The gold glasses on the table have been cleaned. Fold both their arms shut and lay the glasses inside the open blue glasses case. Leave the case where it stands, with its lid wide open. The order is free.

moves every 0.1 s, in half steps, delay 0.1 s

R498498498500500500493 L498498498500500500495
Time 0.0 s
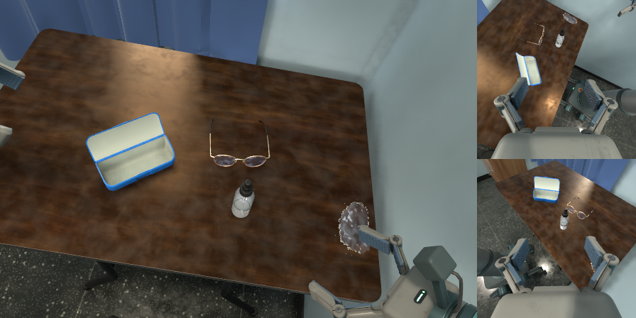C558 R545610280442551563572497570096e551579170 L439590319574567506523484404096e372583246

R498496502 L514502502502500500500
R495494507500500500484 L539510510504502502487
R495492511 L562518517506504505500
R494494513500500500489 L578524523505504507491
R492492515 L586526524507504507500e560508535
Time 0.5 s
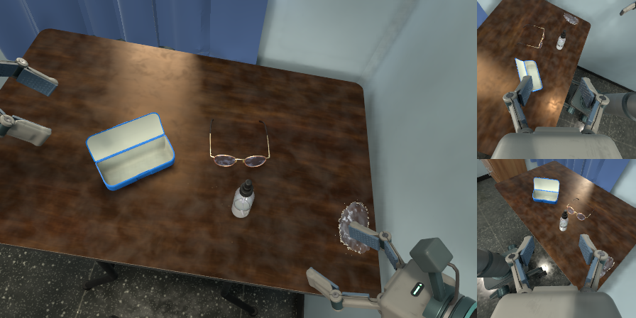C558 R544609282442552563572497570078e551579171 L449593322572569506521487403081e377584249

R492490517498498498483 L590526526509504507491e566506536
R490490519 L590524524509504507500e564502536
R487488523498500500480 L588524524507504507492e562498535
R487488523 L588528526507504509500e564494538
R487488525500498500479 L585528530509504509491e564490538
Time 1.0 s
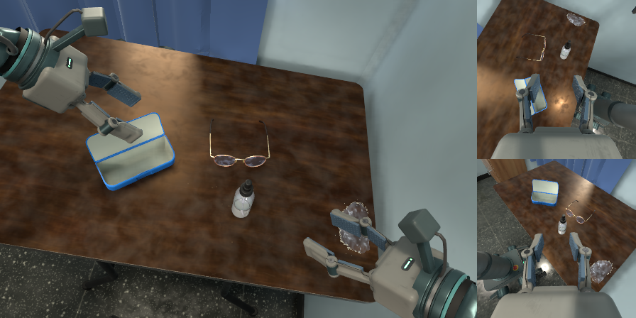C558 R541607288442553562571497570041e552580178 L477602329567574508517495402059e397585260

R487488525500498498500 L585528532511506509500e566486538
R487488525498498498482 L583530534513506510490e568482540
R488488521 L583530536513506512500e568476540
R490488519500500500489 L582532538513506512491e572470542
R490490519500500498500 L580530537513506512500e574464543
